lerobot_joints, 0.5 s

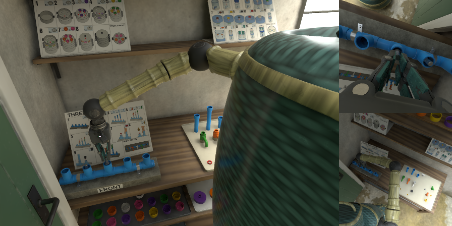R joints 95 -9 68 79 -79 -69 96, 642 344 151, -2 1 -100, 18 98 0, 12. Torso joints 773. Base. Camera -90 328 722, 81 -34 -48, -41 -91 -4
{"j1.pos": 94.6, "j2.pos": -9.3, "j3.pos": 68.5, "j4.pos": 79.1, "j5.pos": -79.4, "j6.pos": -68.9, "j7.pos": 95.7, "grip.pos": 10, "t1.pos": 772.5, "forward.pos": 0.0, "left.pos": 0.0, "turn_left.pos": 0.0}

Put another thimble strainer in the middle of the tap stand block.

{"j1.pos": 93.2, "j2.pos": -9.3, "j3.pos": 68.0, "j4.pos": 78.7, "j5.pos": -80.7, "j6.pos": -68.3, "j7.pos": 95.9, "grip.pos": 0, "t1.pos": 771.2, "forward.pos": 0.0, "left.pos": 0.0, "turn_left.pos": 0.0}
